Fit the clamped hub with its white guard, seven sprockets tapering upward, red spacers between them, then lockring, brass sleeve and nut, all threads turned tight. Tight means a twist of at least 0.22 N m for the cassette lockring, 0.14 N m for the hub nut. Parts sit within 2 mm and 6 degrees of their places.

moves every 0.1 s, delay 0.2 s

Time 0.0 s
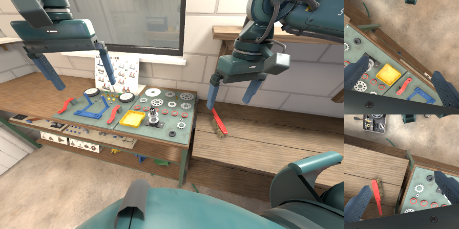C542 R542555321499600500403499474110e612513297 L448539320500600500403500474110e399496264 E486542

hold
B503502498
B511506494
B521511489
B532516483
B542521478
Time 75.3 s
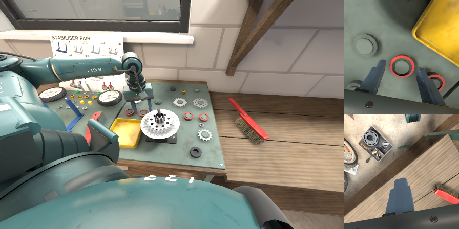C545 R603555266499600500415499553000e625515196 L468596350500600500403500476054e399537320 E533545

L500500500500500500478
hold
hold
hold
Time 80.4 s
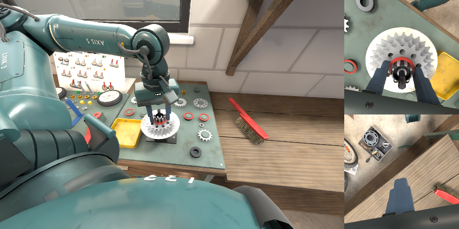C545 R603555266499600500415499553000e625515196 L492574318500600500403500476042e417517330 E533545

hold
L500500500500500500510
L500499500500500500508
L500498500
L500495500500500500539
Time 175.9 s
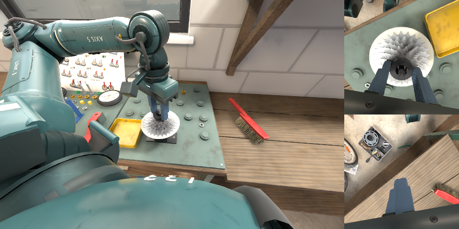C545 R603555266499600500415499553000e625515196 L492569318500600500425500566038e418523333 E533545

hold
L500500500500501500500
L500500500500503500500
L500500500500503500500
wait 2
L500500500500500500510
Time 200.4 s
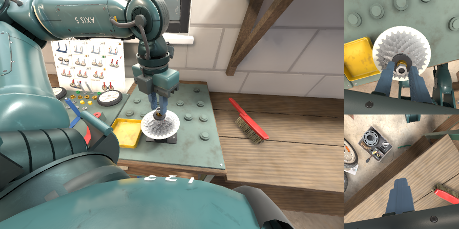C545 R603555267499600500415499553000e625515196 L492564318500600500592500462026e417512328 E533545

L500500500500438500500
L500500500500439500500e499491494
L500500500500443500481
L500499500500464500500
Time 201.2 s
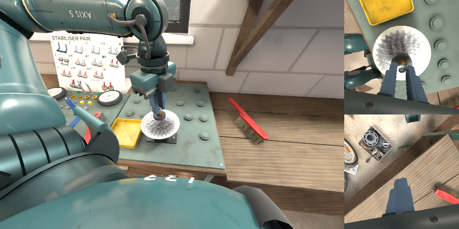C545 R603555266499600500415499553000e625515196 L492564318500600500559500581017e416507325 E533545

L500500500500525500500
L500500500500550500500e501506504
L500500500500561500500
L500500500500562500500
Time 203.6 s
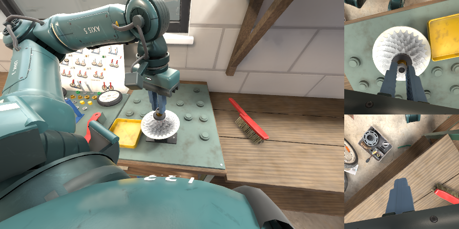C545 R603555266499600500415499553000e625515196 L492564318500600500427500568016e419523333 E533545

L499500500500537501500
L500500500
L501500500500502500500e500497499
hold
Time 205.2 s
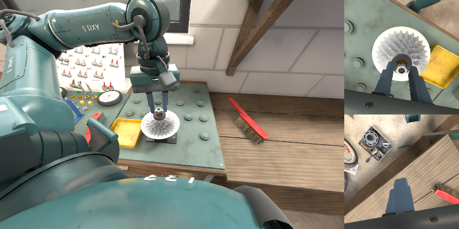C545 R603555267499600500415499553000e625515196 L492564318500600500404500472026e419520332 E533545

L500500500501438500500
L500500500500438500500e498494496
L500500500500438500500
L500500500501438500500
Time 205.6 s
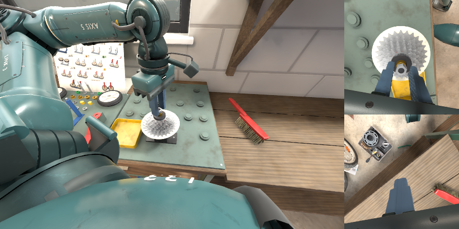C545 R603555266499600500415499553000e625515196 L492564317500600500461500408026e418518331 E533545

L500500500501439500500e498492496
L500500500500439500500
L500500500500438500500
L500500500500438500500e498493496
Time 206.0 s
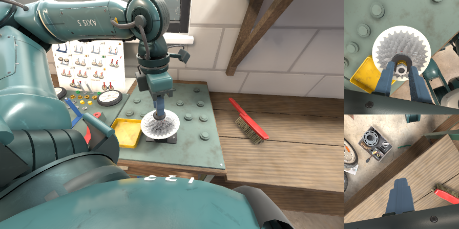C545 R603555267499600500415499553000e625515196 L491564317500600500548500412026e418515329 E533545

L500500500501438500500
L500500500501439500500
L500500500500439500500e499492495
L500500500500438500500
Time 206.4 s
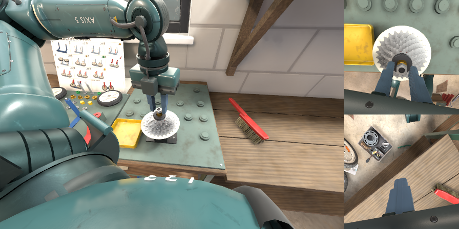C545 R603555267499600500415499553000e625515196 L492564318500600500599500483026e417512328 E533545

L500499500500438500500
L500500500500443500481e499491494
L500500500500464500500
L500500500500486500500
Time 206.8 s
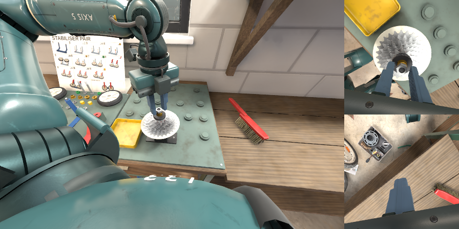C545 R603555266499600500415499553000e625515196 L491564318500600500575500566026e417509326 E533545

hold
hold
hold
L500500499500525500500
L500500499500550500500
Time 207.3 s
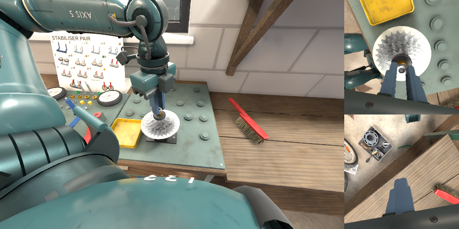C545 R603555266499600500415499553000e625515196 L491564318500600500559500581016e416507324 E533545

L500500499500561500500e501508505
L500500499500562500500
L500500499500562500500
L500500499499562500500e501507504
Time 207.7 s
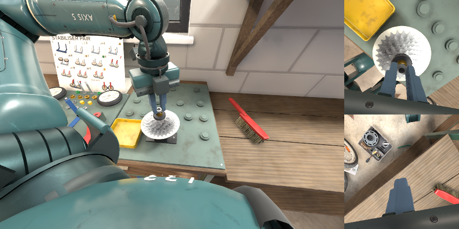C545 R603555266499600500415499553000e625515196 L492564318500600500593500536016e417510326 E533545

L500500499499562500500
L500500499500562500500
L500500500500562500500e501507504
L500500500500562500500
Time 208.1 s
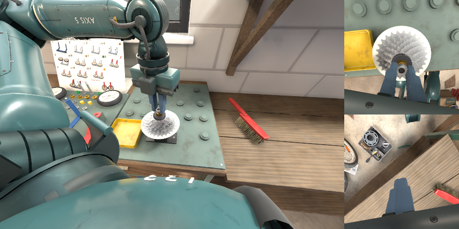C545 R603555266499600500415499553000e625515196 L492564318500600500587500450016e417513328 E533545

L500500500500562500500
L500500500499562500500e501506503
L500500500500562501500
L500500500500562500500
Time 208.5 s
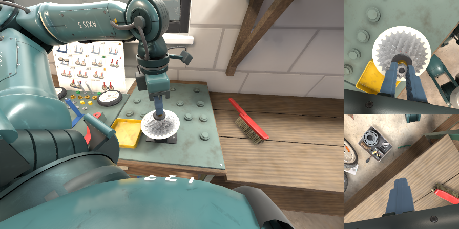C545 R603555266499600500415499553000e625515196 L492564318500600500514500401016e417516330 E533545

L500500500500562500500e501505502
L500500500500561500500
L500500500500561501500
L500500500499562501500e502504503
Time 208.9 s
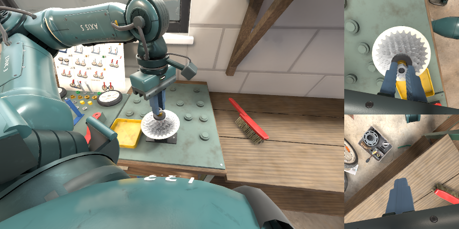C545 R603555266499600500415499553000e625515196 L492564318500600500431500427016e418519331 E533545

L500500500499562500500
L500500500500562500500
L500500500500562500500
L500500500500562500500e501504502
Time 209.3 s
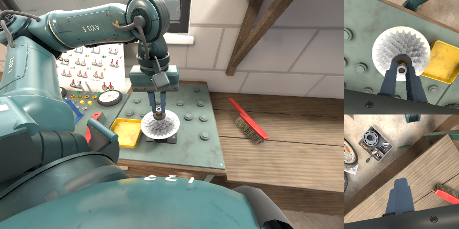C545 R603555266499600500415499553000e625515196 L492564318500600500400500508016e419521332 E533545

L500500500500561500500
L500500500500557500510
L500500500500536500500
L500500500500514500500
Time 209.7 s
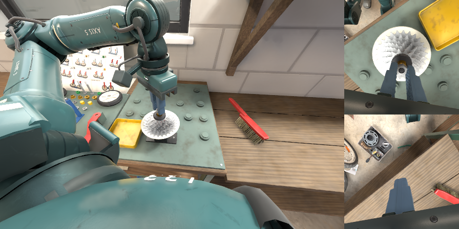C545 R603555267499600500415499553000e625515196 L492564318500600500444500583016e419524333 E533545

hold
hold
hold
L500500500500475500500e499495498
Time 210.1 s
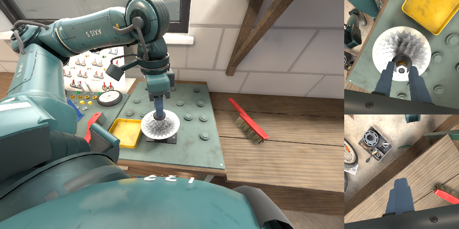C545 R603555266499600500415499553000e625515196 L492564318500600500474500596026e420525334 E533545

L500500500500450500500
L500500500500439500500
L500500500500438500500e498493497
L500500500500438500500
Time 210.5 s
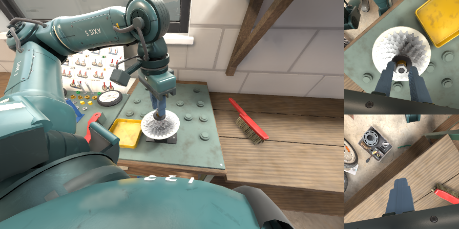C545 R603555267499600500415499553000e625515196 L492564318500600500434500575026e419524333 E533545

L500499499500438500500
L500500499500439500500e498494497
L500500500500439500500
L500500500501438500500
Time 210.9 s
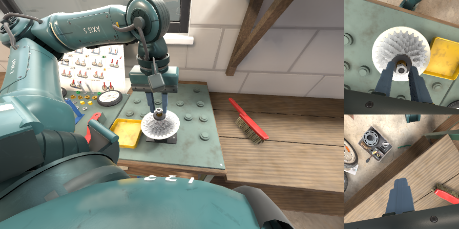C545 R603555266499600500415499553000e625515196 L492564317500600500400500494026e419521332 E533545

L500500500501438500500e498493497
L500500500500438500500
L500500500500438499500
L500500500500438500500e498493496
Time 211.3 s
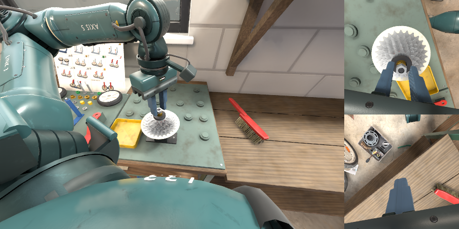C545 R603555266499600500415499553000e625515196 L491564317500600500442500419026e418519331 E533545

L500500500500439500500
L500499500501439500500
L500500500501438500500e499493496
L500500500500438500500
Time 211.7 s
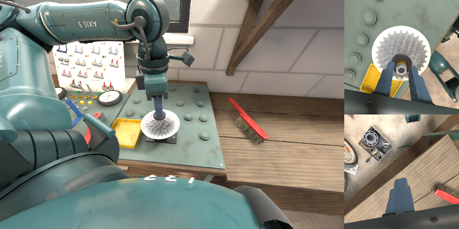C545 R603555266499600500415499553000e625515196 L492564318500600500527500404026e417516330 E533545

L500500500500438500500
L500500500500438500500e499492496
L500500500500439500500
L500500500500439500500
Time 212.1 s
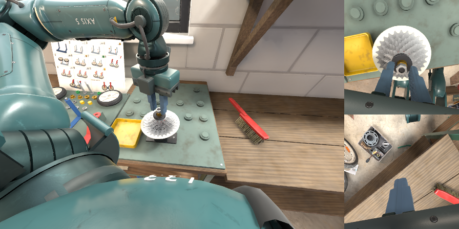C545 R603555266499600500415499553000e625515196 L491564318500600500592500462026e417513328 E533545

L500500500500438500500e500490494
L500500500501438500500
L500500499501443500481
L500500500500464500500
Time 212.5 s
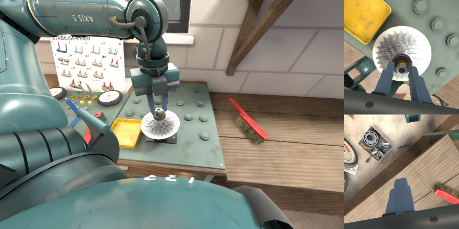C545 R603555266499600500415499553000e625515196 L492564318500600500588500548026e417510326 E533545

hold
hold
L499500500500500500500
hold
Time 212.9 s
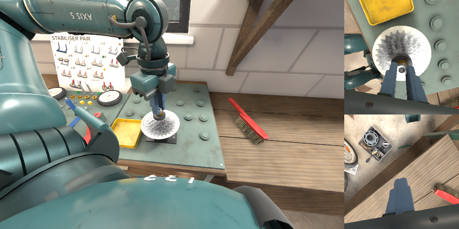C545 R603555266499600500415499553000e625515196 L492564318500600500559500581016e416508325 E533545

hold
L499500500500525501500
L499500500500550501500e501504503
L499500500499561500500
L499500500499562500500
L499500500500562500500e501509505
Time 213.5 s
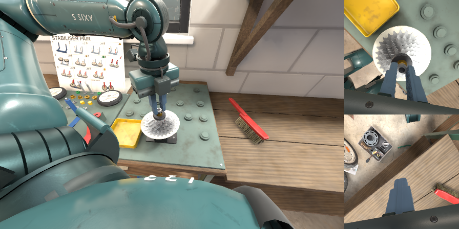C545 R603555266499600500415499553000e625515196 L492564317500600500589500546016e417509326 E533545

L500500500500562500500
L500500500500562500500e501505503
L500500500500562500500
L500500500500562500500
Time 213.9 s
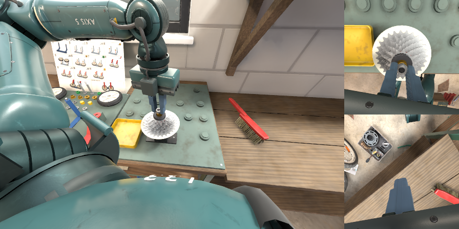C545 R603555267499600500415499553000e625515196 L491564317500600500591500459016e417513328 E533545

L500500500500561500500
L500500500500561500500e501506503
L500500500499562500500
L500500500499562500500e501504502
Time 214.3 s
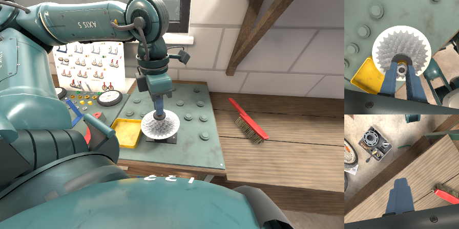C545 R603555266499600500415499553000e625515196 L491564317500600500526500403016e417516330 E533545

L500500500500562500500
L500500500500562500500
L500500499499562500500
L500500499500561500500e502504502
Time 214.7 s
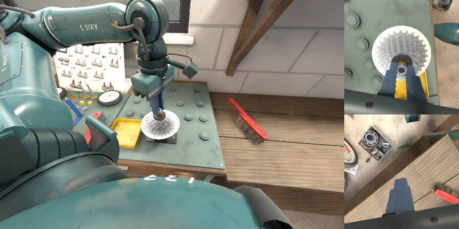C545 R603555267499600500415499553000e625515196 L491564318500600500440500420016e418518331 E533545

L500500499500562501500
L500500499500562501500
L500500499499562501500e502505503
L500500499499562501500
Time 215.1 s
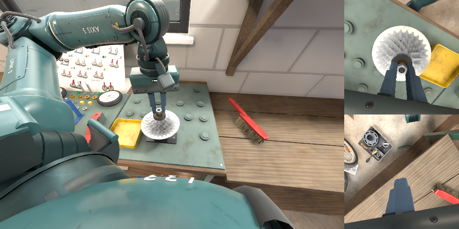C545 R603555266499600500415499553000e625515196 L492564318500600501400500497016e418521332 E533545

L499500499499562501500
L499500499499561500500e501504501
L499500499499557500510
L499500499500536500500
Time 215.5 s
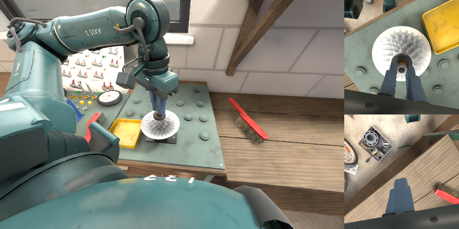C545 R603555266499600500415499553000e625515196 L492564318500600500435500576016e419524333 E533545

L499500500500514501500
hold
hold
hold
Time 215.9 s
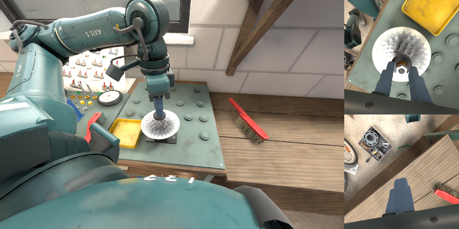C545 R603555267499600500415499553000e625515196 L491564318500600500474500596026e419525334 E533545

L500500500500475500500
L500500500500450500500e498494497
L500500500500439500500
L500500499501438500500
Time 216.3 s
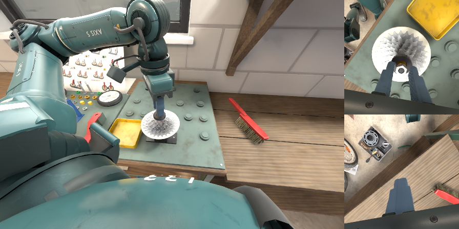C545 R603555266499600500415499553000e625515196 L491564318500600500452500587026e420524334 E533545

L500500499501438500500e498495498
L500500500500439500500
L500499500500439499500e497493496
L500500500500438499500
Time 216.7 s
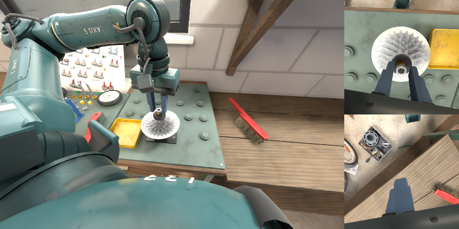C545 R603555266499600500415499553000e625515196 L491564317499600500401499517026e419522333 E533545

L500500500500438500500
L500500500500438500500e499494497
L500500500501438500500
L500500500501438500500
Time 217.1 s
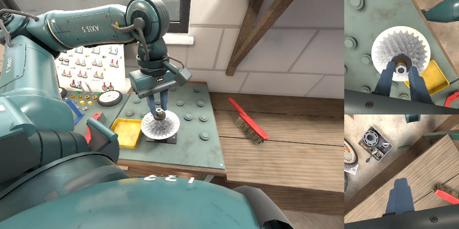C545 R603555267499600500415499553000e625515196 L491564318500600500425500434026e418520332 E533545

L500500500500439500500e499493496
L500500500500439500500
L500499500500438500500
L500500500500438500500e499492496
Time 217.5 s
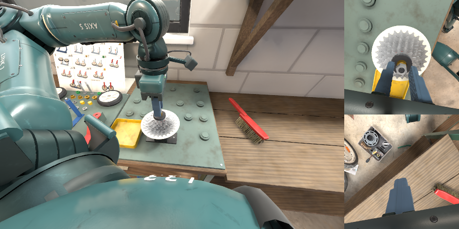C545 R603555266499600500415499553000e625515196 L491564317500600500505500400026e418517330 E533545

L500500500500438500500
L500500500501438500500
L500500500501438500500e499493496
L500500500500439500500
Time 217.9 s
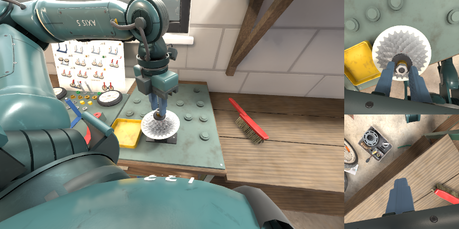C545 R603555267499600500415499553000e625515196 L491564318500600500581500442026e417514329 E533545

L500500500500439500500e500491495
L500500500500438500500
L500499500500438500500
L500500500500443500481e500492495
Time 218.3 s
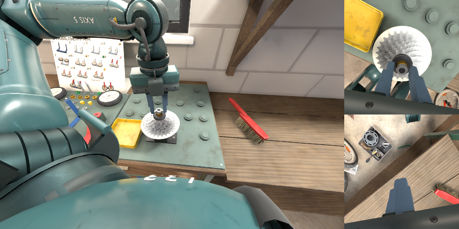C545 R603555266499600500415499553000e625515196 L491564318500600500596500527026e417511327 E533545

L500500500500464500500
L500500500500486500500
hold
hold
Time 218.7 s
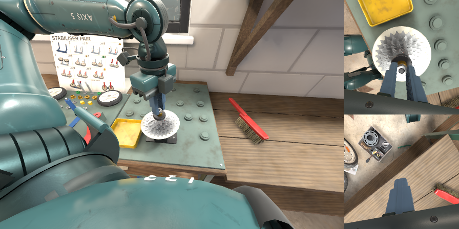C545 R603555266499600500415499553000e625515196 L491564318500600500560500580017e416508325 E533545

hold
L500500499500525500500
L500500499500550500500
L500500499500562500500e502506504
L500500499500562500500
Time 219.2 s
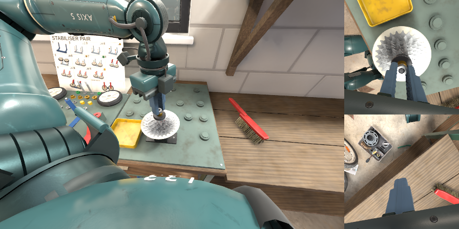C545 R603555266499600500415499553000e625515196 L491564318500600500569500573016e416509325 E533545

L500500499500562500500
L500500499500562500500
L500500499499563501500e501506504
L500500499499562501500
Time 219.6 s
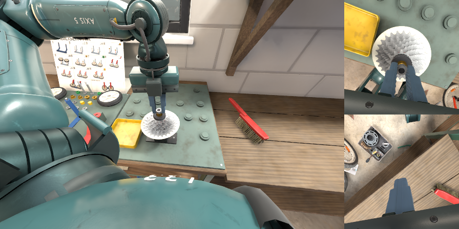C545 R603555266499600500415499553000e625515196 L492564318500600500600500493016e417512327 E533545

L500500499500562500500
L499500499500562500500e500506503
L499500499499562500500
L499500499499562500500
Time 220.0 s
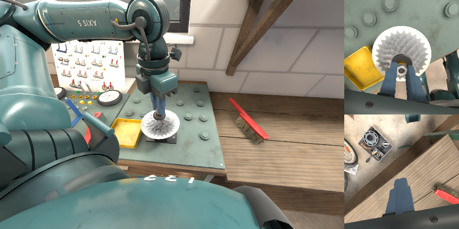C545 R603555266499600500415499553000e625515196 L492564318500600500556500417016e417515329 E533545

L499500499499562500500e501507503
L499500500499562500500
L499500500500562501500
L499500500500561501500e502503502
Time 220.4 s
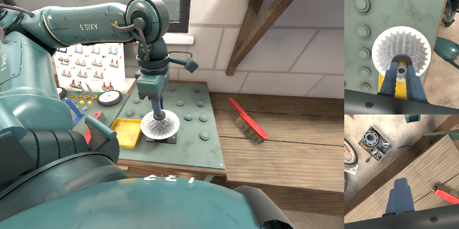C545 R603555266499600500415499553000e625515196 L492564317500600500470500405016e418518330 E533545

L499500500500561501500
L500500500499562500500
L500500500499562500500e502504502
L500500500500562501500
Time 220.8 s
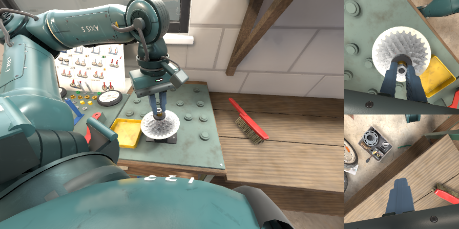C545 R603555266499600500415499553000e625515196 L492564318500600500407500464016e418520332 E533545

L500500500500562500500
L500500500500562500500
L500500500500561500500e501505502
L500500500500557500510
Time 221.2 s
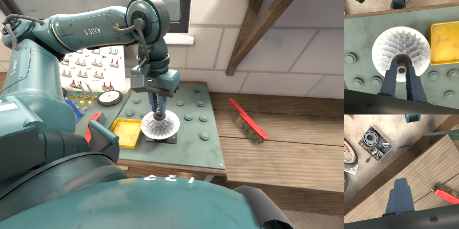C545 R603555267499600500415499553000e625515196 L492565317500600500414500551016e419523333 E533545

L500500500500536500500
L500500500500514500500
hold
hold
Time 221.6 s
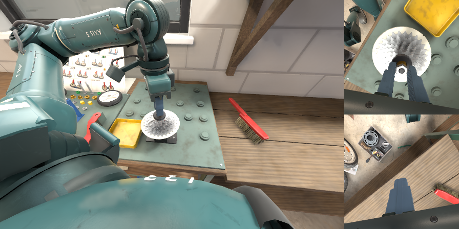C545 R603555266499600500415499553000e625515196 L492565317500600500471500596026e419525334 E533545

hold
L500500500500475500500
L500500500500450500500e499493497
L500500500500439500500
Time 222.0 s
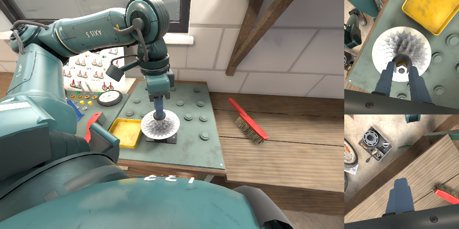C545 R603555266499600500415499553000e625515196 L491565318500600500470500596026e419525334 E533545

L500499500500438500500
L500500500500438500500e499493497
L500500500500438500500
L500500499500439500500
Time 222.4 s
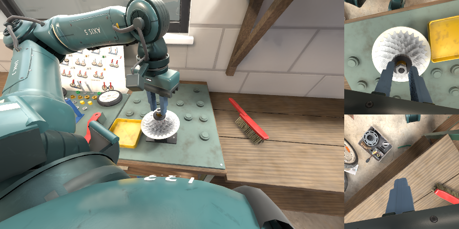C545 R603555266499600500415499553000e625515196 L491564318500600500408500538026e419523333 E533545

L500500500500439500500
L500500500500438500500e498494497
L500500500501438500500
L500500500501438500500e498492496
